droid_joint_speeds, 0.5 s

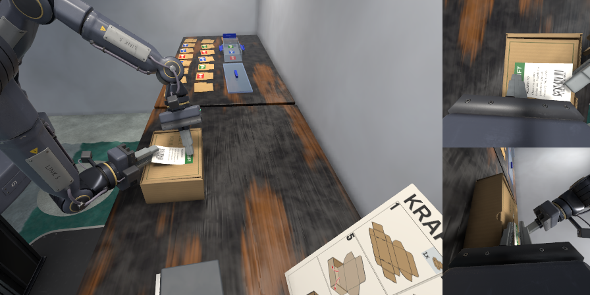R joints -4 67 -9 115 -43 -76 -93, 518 -6 881, 70 70 -12, 17 0 98, 13. L joints -30 67 -36 69 -130 -49 67, 620 -4 876, 15 -42 -89, -98 3 -18, 0. Torso joints 530. Base. Camera 664 -554 1307, 7 79 -61, 99 -11 -2

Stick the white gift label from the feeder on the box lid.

[-0.01, -0.02, 0.00, 0.04, 0.01, -0.02, -0.02, 0.88, 0.00, 0.00, 0.00, 0.00, 0.00, 0.00, 0.00, 1.00, 0.000, 0.000, 0.000, 0.000]
